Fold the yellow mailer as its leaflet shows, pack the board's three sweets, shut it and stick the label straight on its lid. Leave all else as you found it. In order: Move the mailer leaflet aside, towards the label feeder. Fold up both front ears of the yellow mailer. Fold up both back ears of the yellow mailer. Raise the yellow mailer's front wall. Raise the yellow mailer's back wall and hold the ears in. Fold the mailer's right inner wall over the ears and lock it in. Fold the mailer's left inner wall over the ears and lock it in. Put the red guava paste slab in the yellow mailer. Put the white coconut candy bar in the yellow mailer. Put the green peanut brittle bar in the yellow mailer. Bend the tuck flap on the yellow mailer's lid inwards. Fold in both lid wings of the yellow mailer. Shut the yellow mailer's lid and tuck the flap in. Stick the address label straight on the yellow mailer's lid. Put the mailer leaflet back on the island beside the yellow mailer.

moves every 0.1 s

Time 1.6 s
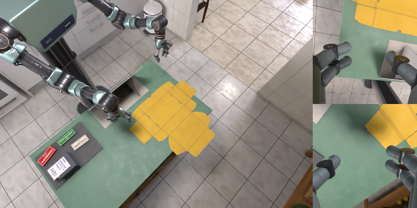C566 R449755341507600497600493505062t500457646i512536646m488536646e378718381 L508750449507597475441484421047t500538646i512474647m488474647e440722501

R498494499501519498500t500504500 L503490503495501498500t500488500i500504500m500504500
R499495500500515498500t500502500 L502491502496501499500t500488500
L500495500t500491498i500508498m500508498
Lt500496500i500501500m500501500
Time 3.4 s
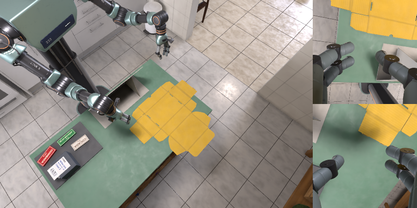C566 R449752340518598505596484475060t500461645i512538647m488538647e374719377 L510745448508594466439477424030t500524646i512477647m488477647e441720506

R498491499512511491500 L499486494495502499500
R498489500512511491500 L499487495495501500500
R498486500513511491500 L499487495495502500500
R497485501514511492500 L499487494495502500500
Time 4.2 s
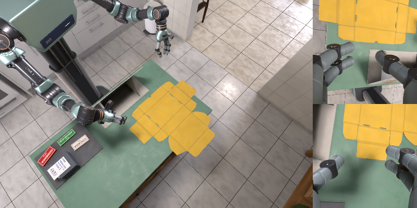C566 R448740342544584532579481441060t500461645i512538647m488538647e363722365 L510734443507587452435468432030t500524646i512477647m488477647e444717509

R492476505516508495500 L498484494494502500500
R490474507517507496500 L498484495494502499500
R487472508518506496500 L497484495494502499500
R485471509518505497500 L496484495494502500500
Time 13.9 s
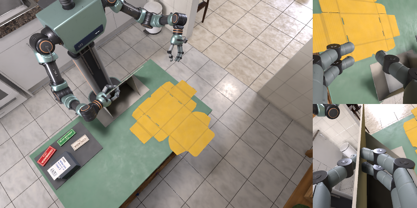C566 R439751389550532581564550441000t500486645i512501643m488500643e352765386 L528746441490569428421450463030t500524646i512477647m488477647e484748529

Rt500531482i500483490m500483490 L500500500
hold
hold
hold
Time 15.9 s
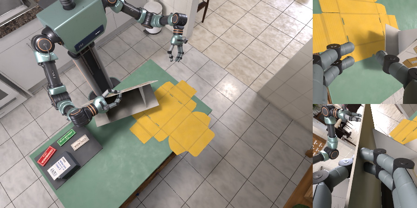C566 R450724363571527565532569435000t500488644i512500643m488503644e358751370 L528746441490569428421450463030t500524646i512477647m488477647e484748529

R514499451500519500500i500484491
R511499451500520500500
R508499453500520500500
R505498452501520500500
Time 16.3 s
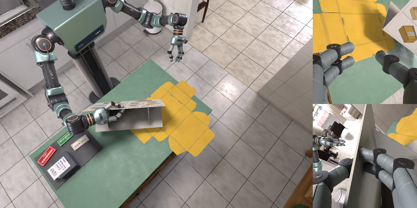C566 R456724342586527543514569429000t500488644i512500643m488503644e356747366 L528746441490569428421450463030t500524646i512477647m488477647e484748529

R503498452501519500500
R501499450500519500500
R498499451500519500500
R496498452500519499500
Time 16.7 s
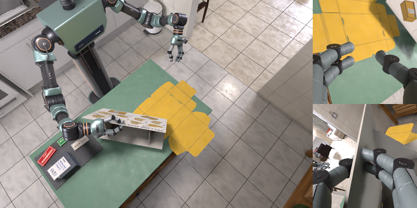C566 R456724321594527519494569428000t500488644i512500643m488503644e354744363 L528746441490569428421450463030t500524646i512477647m488477647e484748529

R493498450500520499500
R491499451500519500500
R488498449500520500500
R486498450501519500500
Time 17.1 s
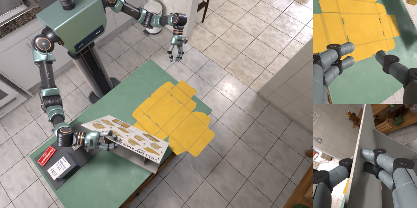C566 R453724299596527493475569432000t500488644i512500643m488503644e352741361 L528746441490569428421450463030t500524646i512477647m488477647e484748529

R483498449501519499500
R481498451500519499500
R482498460500516500500
R485498470500512500500
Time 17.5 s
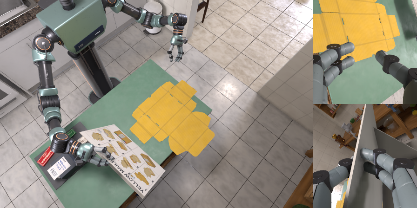C566 R446724280592527471460569440000t500488644i512500643m488504644e351737359 L528746441490569428421450463030t500524646i512477647m488477647e484748529

R487498475500510500500
R487498475500510500500
R486497475500510499500
R486498475500510499500
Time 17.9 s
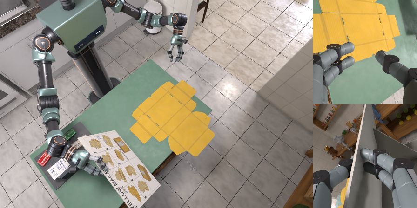C566 R441724268587527459453569446000t500488644i512500643m488503644e351735357 L528746441490569428421450463030t500524646i512477647m488477647e484748529

R485498475500510499500
R484498474500510500500
R484498475500509500500
R483498475500509500500
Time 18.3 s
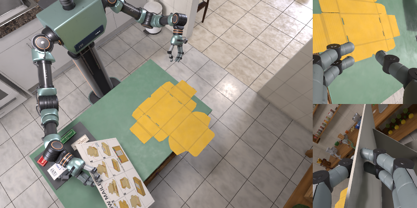C566 R435724257581527448446569452000t500488644i512500643m488503644e352732356 L528746441490569428421450463030t500524646i512477647m488477647e484748529

R482498475500510499500t500528483i500485492m500477486
R481498474500510499500
R481502475500510499500
R480505474500510500500
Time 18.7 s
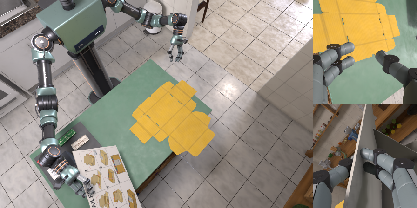C566 R427725245573527437440569460000t500488644i512500643m488503644e354728354 L528746441490569428421450463030t500524646i512477647m488477647e484748529

R479509474501510500500
R481511476500509499500
R488525486500506499500
R495539496
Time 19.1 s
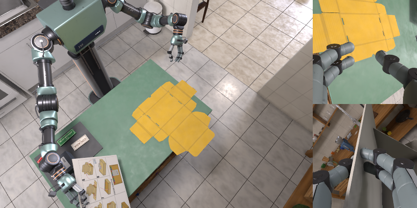C566 R421734236566527430436569467000t500488645i512500643m488503644e357724353 L528746441490569428421450463030t500524646i512477647m488477647e484748529

R499545502
R499540503
R499529503499500502500
R500517503497500506500
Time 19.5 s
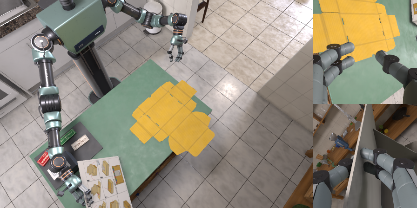C566 R421749236565528430435568466000t500488645i512500643m488503644e359726354 L528746441490569428421450463030t500524646i512477647m488477647e484748529

R500506503494500511500
R500503504493500513500
R499501503495500509500
hold
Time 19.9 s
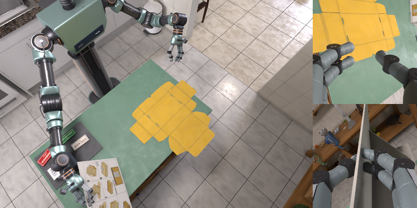C566 R421751236561531427426555461000t500488644i512502644m488502643e360727355 L528746441490569428421450463030t500524646i512477647m488477647e484748529

R500500502500500501500
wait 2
Rt500522488i500487493m500484491
Rt500508497i500495498m500494497
Rt500499500i500501500m500501500
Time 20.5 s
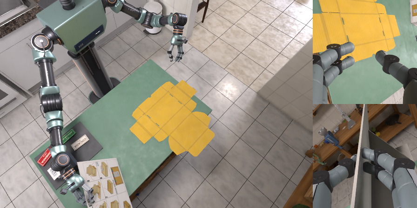C566 R421751236561531427426555461000t500488645i512502644m488502644e360727355 L528746441490569428421450463030t500524646i512477647m488477647e484748529

Rt500498500i500502500m500502500
Rt500498499i500503500m500503500
Rt500497499i500504500m500504500
Rt500488500i500518502m500517502
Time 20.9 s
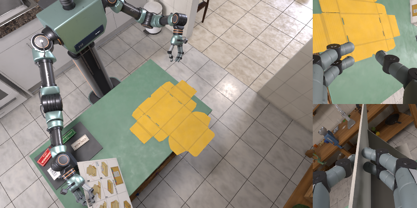C566 R421751236561531427426555461004t500484645i512504644m488505644e360727355 L528746441490569428421450463030t500524646i512477647m488477647e484748529

R498498502t500484500i500519502m500518502
Rt500489501i500517502m500516502
Rt500498500
R498497503
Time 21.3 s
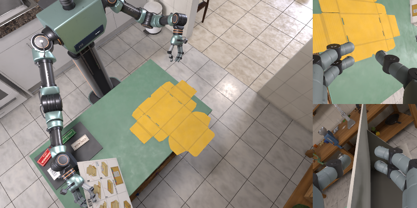C566 R421751236561531427426555461035t500471645i512523646m488523646e360727355 L528746441490569428421450463030t500524646i512477647m488477647e484748529

R494491508499500501500t500503500
R490484514498500503500m500502500
R486479518498500503500
R486477517498500503500
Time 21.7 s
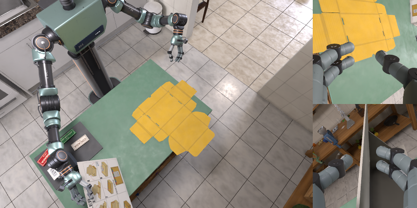C566 R418747240560532427424552460034t500474645i512524646m488525646e352734357 L528746441490569428421450463030t500524646i512477647m488477647e484748529

R490467513
R497458511500499501500t500502500i500499500m500498500 L500500501
R512466518502496502500t500505499i500496499m500497500 L500503500
R526484529504492504500t500502500i500499500m500498500 L500506500
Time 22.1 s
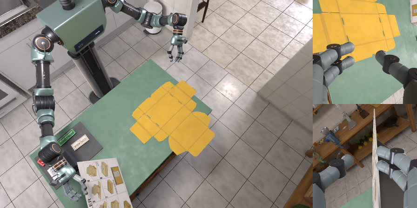C566 R417733246561534428423549459031t500475645i512523646m488524646e346734357 L528747441490569428421450463030t500524646i512477647m488477647e483748529

R534494536504490504500t500506498i500495499m500496499 L500508501
R534495538504489504500t500499501i500501501m500501501 L500508501
R532497540504489505500m500500501 L499508501
R530497542505489505500 L499508500
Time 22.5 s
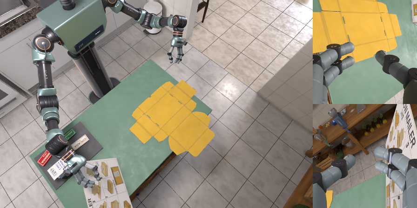C566 R431732261568542439427547451028t500477645i512522646m488523646e350737358 L528750440490569428421450463030t500524646i512477647m488477647e482750529

R528500544505489505500i500501500 L499508500
R526503544504489504500 L500508500
R525506546504488504500 L499509500
R523507546505488504500 L499509500
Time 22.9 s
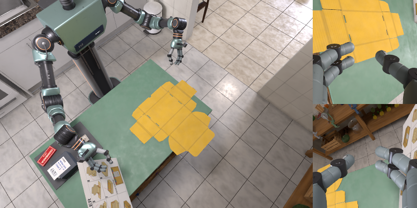C566 R442734279573550453432546443030t500476646i512523647m488523647e354741361 L528754440490569428421450463030t500524646i512477647m488477647e481751529

R520509548505489504500 L499509501
R518513548504489504500 L499508501
R517516551504488505500 L499509501
R515517549504489504500 L499509500
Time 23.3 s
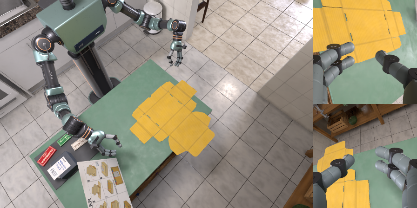C566 R450739299576557468439545435030t500476646i512523647m488523647e357746366 L528758440490569428421450463030t500524646i512477647m488477647e479752529

R510515540503491503500 L499507500
R507514532503493502500 L499505500
R505511528503493502500 L498504501
R504511526502494502500 L498505501
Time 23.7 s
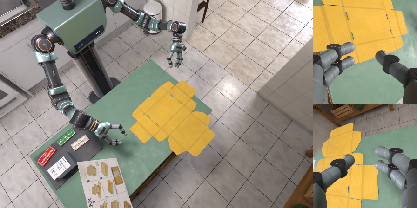C566 R454745314576561479444546431030t500476646i512523647m488523647e358751371 L528761440490569428421450463030t500524646i512477647m488477647e478753529

R503512526502494502500 L499505501
R503514527502494502500 L499505500
R503513528502494502500 L499504500
R502513527502494501500 L498504501
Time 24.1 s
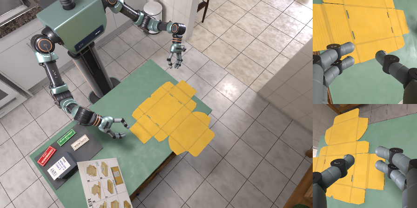C566 R456751325576564487449546427030t500476646i512523647m488523647e359756375 L528763440490569428421450463030t500524646i512477647m488477647e477754529

R501513527502494501500 L498505501
R500514528502494502500 L498505501
R500514528502494502500 L499505500
R500515528502494501500 L499505500
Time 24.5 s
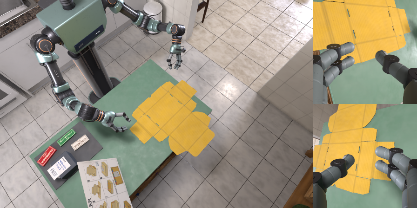C566 R457757336575566495454547425030t500476646i512523647m488523647e359760381 L528766440490569428421450463030t500524646i512477647m488477647e476755529

R500516528502494501500 L499505500
R499514528502494501500 L498505501
R498515528502494502500 L498505501
R497514528502495502500 L498505501
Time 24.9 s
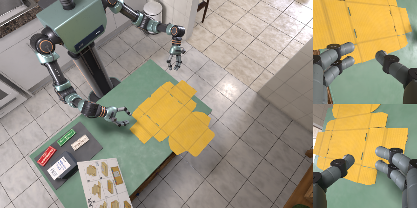C566 R457764348574567503459548422030t500476646i512523647m488523647e358765388 L528768440490569428421450463030t500524646i512477647m488477647e476756530

R496515527502495501500 L498505501
R496515528502494501500 L498506501
R495514528502494501500 L498506501
R496512526501494501500 L499505500
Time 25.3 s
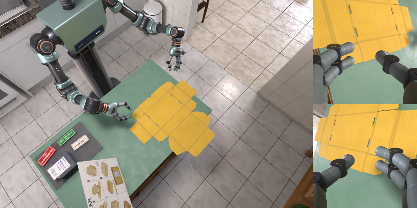C566 R455770359573568510465550421030t500476646i512523647m488523647e357769395 L527771440490568428421450463030t500524646i512477647m488477647e474757530

R496508517 L499503501
R498503507
hold
hold
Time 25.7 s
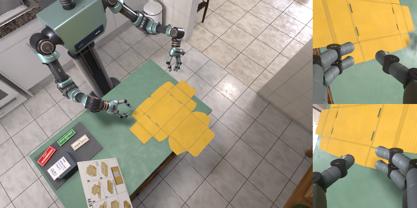C566 R455772364572569513467550420030t500476646i512523647m488523647e357770399 L527772440490568428421450463030t500524646i512477647m488477647e474757530

hold
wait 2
R500499501
L499499500
hold
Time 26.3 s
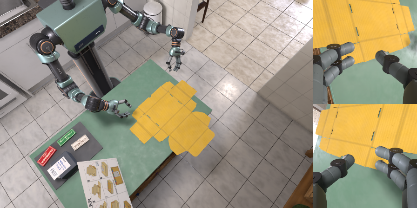C566 R455772364572569513467550420030t500476646i512523647m488523647e357770399 L527772440490569428421450463030t500524646i512477647m488477647e474757530

hold
hold
R502516501498502503500 L497516497503497498500
R505533502496504506500 L497533493507495496500
R507543503494506508500 L496543491508494495500
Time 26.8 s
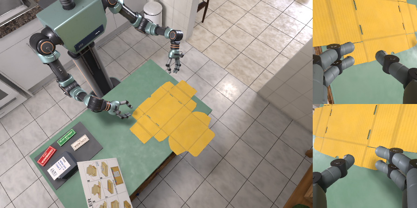C566 R456779364569572509463546420030t500476646i512523647m488523647e359771403 L527779439494572431422454458030t500524646i512477647m488477647e471760527

R507543502494506508500 L497542492508494494500
R507543503494506508500 L496543492508494494500
R506540503494506507500 L496539492508494494500
R505535503496504505500 L496534494
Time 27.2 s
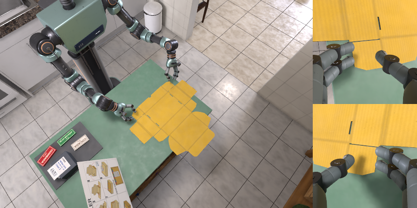C566 R459797365561579497451535420030t500476646i512523647m488523647e365773416 L526797435506579439422465447030t500524646i512477647m488477647e462766520

R503525502 L497525497
R501515502 L498516499
R499508501 L498508499
R499504501 L498504500
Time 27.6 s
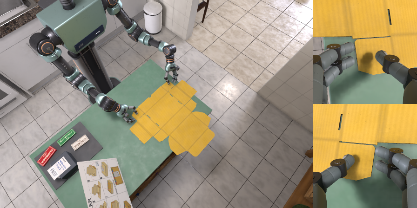C566 R460804365560580495450533420029t500476646i512523647m488522646e366773418 L526805434508580440422467446030t500524646i512477647m488478646e459768518

R499505501m500501500 L498504500
R499505502 L498504500501500500500
Rm500503501 L498504500m500498501
Rm500504502
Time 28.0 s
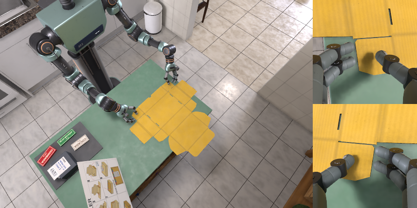C566 R460805365560580495450532420028t500476646i512523647m488520645e366773419 L526805434509580441422469446029t500524646i512477647m488479645e459768517

Rm500505502 Lm500497502
R500504502 L497503499m500496502
R502503504m500506503 L495503497
R504502507m500506503 L492502495m500495503
R506502508m500506503 L492502493
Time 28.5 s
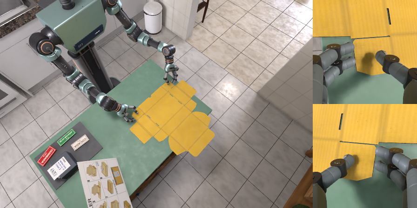C566 R461805366560580495450532420029t500476646i512523647m488522646e367773420 L525805433509580441422469446030t500524646i512477647m488478646e458768516

R506502508m500506502 L492501493499500502500m500495502
R503502505505496496500 L495501496495503505500
R500501502509493492500 L498500500491507509500
R498501499512491490500m500500502 L500500502489509512500
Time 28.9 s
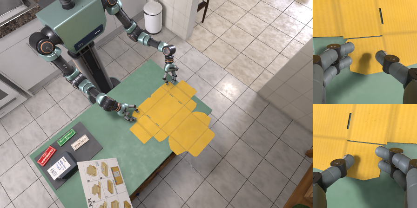C566 R462804368563577501455538419032t500476646i512523647m488527647e366773417 L523804432502577437422462451032t500524646i512477647m488473647e460767517

R498500498513491489500m500499502 L501499502489509512500m500501501
R497498498513490488500m500498501 L501498502488509513500m500503501
R496496500513491488500m500497501 L499496503488509512500m500504501
R489496505509494492500m500496500 L487496506491506508500m500505500
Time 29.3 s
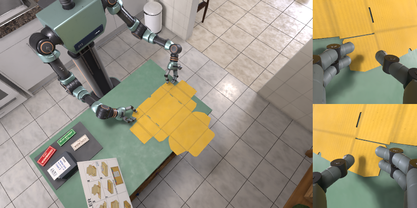C566 R461802367572566521472556422033t500476646i512523647m488529648e359772406 L524802434483566427424444467033t500524646i512477647m488471648e467763519

R478498511505496496500m500494500 L474497511495502504500m500507499
R466499518502497498500m500492499 L459498518m500510499
R458499523m500490499 L451498522499499502500m500511498
R455499524501498499500m500489498 L447498523499499502500m500512498
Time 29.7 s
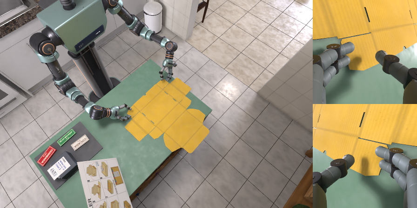C566 R449802372573563526476559423033t500476646i512523647m488529649e345774407 L511802440480563425425441470034t500524646i512477647m488470649e459766532

R454499524502498499500m500488497 L446499524498498501500m500514497
R456499523502497499500m500487497 L446499523m500515496
R458499522m500486496 L449498522499499502500m500516496
R464499520501498499500m500485496 L456498518499499502500m500516496
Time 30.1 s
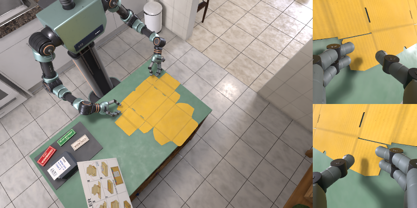C566 R431802380572563527478559422033t500476646i512523647m488529648e323770409 L492802450483564425426441468033t500524646i512477647m488472648e446765552

R471499517502498499500m500484496 L463498514m500516496
R484498511m500484496 L477498507m500517496
L489498501m500518495
R502498504m500483495 Lm500518495
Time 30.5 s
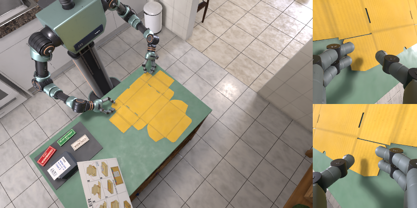C566 R422802384572564528479559422032t500476646i512523647m488527647e312766408 L482802455483564425426441467032t500524646i512477647m488473647e442762560

Rm500482495 Lm500518495
Lm500518495
R502496505502499497500m500481495 L496496497497501502500m500518495
R503491505505497495500 L495492496495503504500m500519495
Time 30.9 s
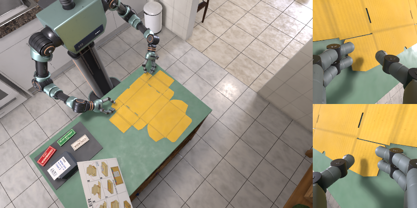C566 R422802384572563529479559422032t500476646i512523647m488527647e312766408 L483802455483563425426441467031t500524646i512477647m488474647e442762560

R503487506507495494500m500480495 L495488496493504506500
R504485506508494493500 L494485495492505507500m500520495
R506484508509494492500m500478494 L493484493491505508500m500521495
R510481513510495492500m500477494 L489481488491506508500m500521495
